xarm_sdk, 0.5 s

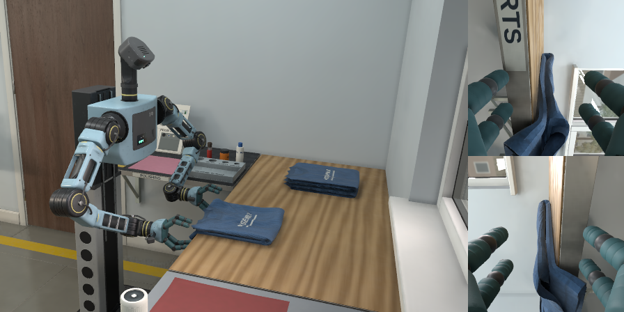R 375 -179 14, 99 11 0, 0 0 -100, 69, tips 19 -43 131, 19 42 131, -19 42 131, -19 -42 131. L 377 169 15, 100 -1 0, 0 0 100, 69, tips 18 43 131, 19 -42 131, -19 -42 131, -19 42 131. Base. Camera 923 -1561 779, -26 92 -30, 96 28 5
right.set_servo_cartesian([374.8, -179.1, 14.3, -89.8, 0.1, -83.7])
right.set_gripper_position(522)
right.move_thumb(18.6, -42.6, 131.0)
right.move_index(18.6, 42.3, 131.1)
right.move_middle(-18.6, 42.2, 131.3)
right.move_ring(-18.6, -42.2, 131.4)
left.set_servo_cartesian([377.2, 168.6, 15.1, 90.1, 0.0, 89.7])
left.set_gripper_position(525)
left.move_thumb(18.2, 42.9, 131.3)
left.move_index(18.6, -42.3, 131.3)
left.move_middle(-18.6, -42.2, 131.2)
left.move_ring(-18.6, 42.2, 131.3)
base.move(0.0, 0.0, 0.0)

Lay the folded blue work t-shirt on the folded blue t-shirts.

right.set_servo_cartesian([377.3, -171.8, 12.1, -89.9, 0.0, -87.6])
right.set_gripper_position(567)
right.move_thumb(18.6, -45.4, 131.0)
right.move_index(18.6, 45.5, 131.1)
right.move_middle(-18.6, 45.2, 131.3)
right.move_ring(-18.6, -45.2, 131.4)
left.set_servo_cartesian([378.3, 161.3, 12.5, 90.1, 0.0, 89.7])
left.set_gripper_position(563)
left.move_thumb(18.2, 44.9, 131.3)
left.move_index(18.6, -45.4, 131.2)
left.move_middle(-18.6, -45.3, 131.2)
left.move_ring(-18.6, 45.4, 131.3)
